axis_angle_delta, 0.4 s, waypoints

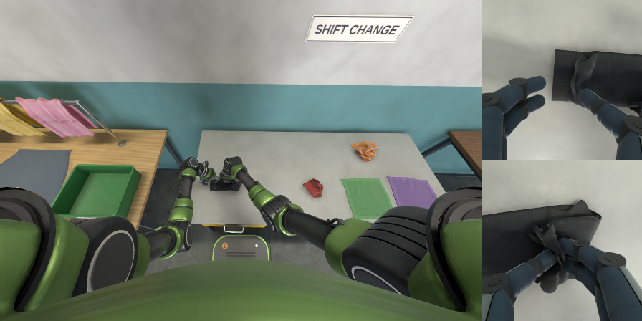R 490 40 845, 2 -30 -95, 6 -95 30, 0, tips 0 -13 143, 12 4 147, -12 3 147. L 484 189 858, 0 0 -100, 8 -100 0, 36, tips 0 27 145, 12 -26 146, -12 -26 146. Base. Head 0 60. Camera 101 1 1796, 50 0 -87, 0 -100 0

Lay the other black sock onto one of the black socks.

right position: 0.8 0.4 0.0; rotation: 0.39 0.03 0.92 0.1; thumb: 0.0 2.8 -1.6; index: 0.0 -2.5 -1.6; middle: 0.0 -2.5 -1.6
left position: 0.0 0.0 0.0; gripper: 3.6; thumb: 0.0 0.0 0.0; index: 0.0 -0.1 0.0; middle: 0.0 0.0 0.0
base: 0.0 0.0 0.0
